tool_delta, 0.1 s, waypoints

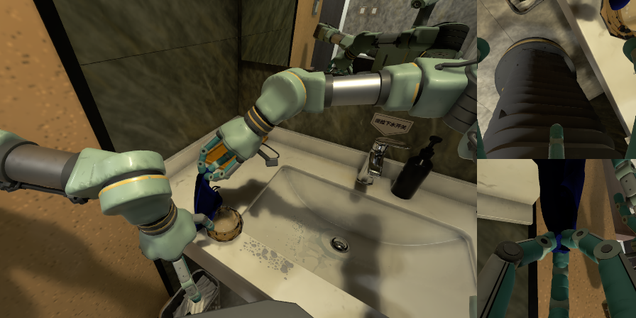R -68 306 375, -67 74 -1, -41 -38 -83, 3, tips 0 -5 147, 9 7 147, -7 10 147. L -110 417 231, 9 99 14, 58 -17 80, 140, tips 0 78 147, 68 -39 147, -68 -39 146. Base. Head -10 36. Camera 503, 0 59 81, 100 0 0

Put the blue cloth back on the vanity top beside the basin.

R555472526499500499546t500534472i460476458m537473460 L500500500500500500499t500499500i500499500m500500500 B500500499 E505501
